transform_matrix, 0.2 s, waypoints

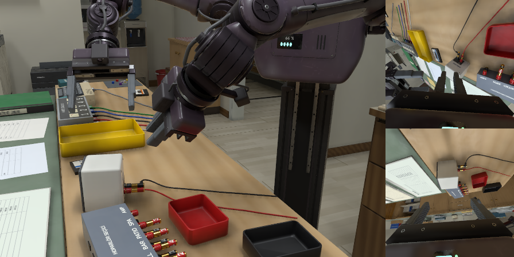R 573 -311 187, 60 38 -71, -53 85 0, 102. L 598 -181 153, -21 -68 -70, 68 42 -61, 18. Camera 1117 129 368, -86 -39 -32, -41 91 0
right matrix: -0.598 -0.533 0.598 0.573 -0.376 0.846 0.377 -0.311 -0.707 0.000 -0.707 0.187; gripper: 0.102
left matrix: -0.708 0.675 -0.206 0.598 0.599 0.421 -0.680 -0.181 -0.373 -0.605 -0.703 0.153; gripper: 0.018

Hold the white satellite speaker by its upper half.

right matrix: -0.598 -0.533 0.598 0.573 -0.377 0.846 0.377 -0.311 -0.707 0.000 -0.707 0.167
left matrix: -0.709 0.675 -0.206 0.599 0.599 0.421 -0.681 -0.181 -0.372 -0.606 -0.703 0.134
